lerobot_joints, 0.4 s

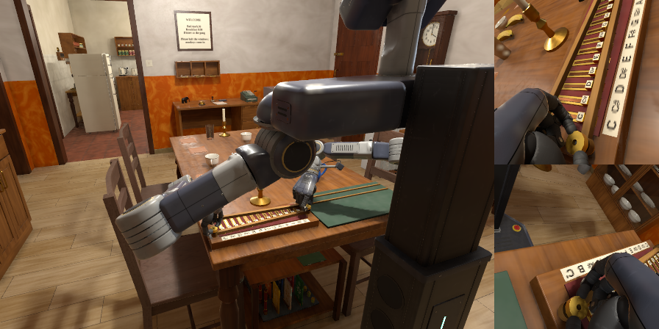R joints 32 61 -90 74 99 -80 -89, 418 -69 810, 0 -1 -100, -60 80 -1, 11, tips 17 28 107, 18 64 108, 6 44 68, -9 41 60, -21 40 55. L joints 91 68 -110 98 91 -46 -46, 400 310 810, -1 1 -100, -68 73 1, 11, tips 18 -28 107, 18 -64 108, 7 -44 68, -10 -40 61, -21 -40 55. Torso joints 575. Base. Camera -413 464 1375, 88 -30 -36, -33 -94 -1
{"right_j1.pos": 32.4, "right_j2.pos": 61.2, "right_j3.pos": -90.1, "right_j4.pos": 73.8, "right_j5.pos": 99.2, "right_j6.pos": -80.0, "right_j7.pos": -89.4, "right_grip.pos": 11, "right_thumb_x.pos": 16.8, "right_thumb_y.pos": 27.9, "right_thumb_z.pos": 106.8, "right_index_x.pos": 17.6, "right_index_y.pos": 63.6, "right_index_z.pos": 107.9, "right_middle_x.pos": 6.5, "right_middle_y.pos": 43.6, "right_middle_z.pos": 67.6, "right_ring_x.pos": -9.5, "right_ring_y.pos": 40.5, "right_ring_z.pos": 60.2, "right_little_x.pos": -20.9, "right_little_y.pos": 39.7, "right_little_z.pos": 54.6, "left_j1.pos": 91.4, "left_j2.pos": 67.9, "left_j3.pos": -109.9, "left_j4.pos": 98.2, "left_j5.pos": 90.6, "left_j6.pos": -46.4, "left_j7.pos": -46.2, "left_grip.pos": 11, "left_thumb_x.pos": 17.8, "left_thumb_y.pos": -28.0, "left_thumb_z.pos": 106.8, "left_index_x.pos": 17.6, "left_index_y.pos": -63.7, "left_index_z.pos": 107.8, "left_middle_x.pos": 6.6, "left_middle_y.pos": -43.5, "left_middle_z.pos": 68.2, "left_ring_x.pos": -9.6, "left_ring_y.pos": -40.2, "left_ring_z.pos": 60.7, "left_little_x.pos": -21.0, "left_little_y.pos": -39.8, "left_little_z.pos": 54.8, "t1.pos": 574.7, "forward.pos": 0.0, "left.pos": 0.0, "turn_left.pos": 0.0}

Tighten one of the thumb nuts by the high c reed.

{"right_j1.pos": 50.6, "right_j2.pos": 55.0, "right_j3.pos": -97.0, "right_j4.pos": 93.8, "right_j5.pos": 78.5, "right_j6.pos": -57.5, "right_j7.pos": -42.9, "right_grip.pos": 0, "right_thumb_x.pos": 17.5, "right_thumb_y.pos": 33.5, "right_thumb_z.pos": 104.0, "right_index_x.pos": 18.9, "right_index_y.pos": 55.3, "right_index_z.pos": 104.5, "right_middle_x.pos": 6.5, "right_middle_y.pos": 43.6, "right_middle_z.pos": 65.0, "right_ring_x.pos": -9.5, "right_ring_y.pos": 41.1, "right_ring_z.pos": 57.5, "right_little_x.pos": -20.9, "right_little_y.pos": 40.4, "right_little_z.pos": 52.8, "left_j1.pos": 75.5, "left_j2.pos": 67.9, "left_j3.pos": -101.7, "left_j4.pos": 80.3, "left_j5.pos": 107.6, "left_j6.pos": -73.8, "left_j7.pos": -92.7, "left_grip.pos": 0, "left_thumb_x.pos": 17.9, "left_thumb_y.pos": -32.7, "left_thumb_z.pos": 104.7, "left_index_x.pos": 18.8, "left_index_y.pos": -55.8, "left_index_z.pos": 104.7, "left_middle_x.pos": 6.6, "left_middle_y.pos": -43.5, "left_middle_z.pos": 64.0, "left_ring_x.pos": -9.6, "left_ring_y.pos": -40.8, "left_ring_z.pos": 58.0, "left_little_x.pos": -21.2, "left_little_y.pos": -40.9, "left_little_z.pos": 51.9, "t1.pos": 574.5, "forward.pos": 0.0, "left.pos": 0.0, "turn_left.pos": 0.0}
